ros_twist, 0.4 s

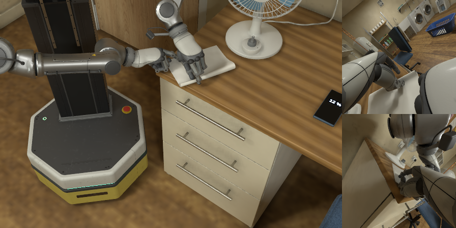R 162 358 731, -1 44 -90, -6 90 44, 0, tips 27 85 102, 30 119 131, 5 44 70, -11 41 64. L 245 449 769, 22 19 -96, -88 -39 -28, 7, tips 17 -41 134, 17 -81 136, 6 -47 80, -11 -44 71. Camera 1208 252 1764, -63 8 -77, 13 99 -1

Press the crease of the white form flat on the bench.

right_twist: {linear: {x: 0.000, y: 0.000, z: 0.000}, angular: {x: 0.00, y: 0.00, z: 0.00}}
right_gripper: {position: 0.000}
right_thumb: {thumb_x: 0.000, thumb_y: 0.000, thumb_z: 0.000}
right_index: {index_x: 0.002, index_y: 0.002, index_z: -0.002}
right_middle: {middle_x: 0.000, middle_y: 0.000, middle_z: 0.000}
right_ring: {ring_x: 0.000, ring_y: 0.000, ring_z: 0.000}
left_twist: {linear: {x: 0.016, y: 0.006, z: -0.002}, angular: {x: 0.00, y: 0.00, z: 0.00}}
left_gripper: {position: 0.003}
left_thumb: {thumb_x: 0.001, thumb_y: -0.007, thumb_z: 0.000}
left_index: {index_x: 0.000, index_y: 0.000, index_z: 0.000}
left_middle: {middle_x: 0.000, middle_y: 0.000, middle_z: 0.000}
left_ring: {ring_x: 0.000, ring_y: 0.000, ring_z: 0.000}
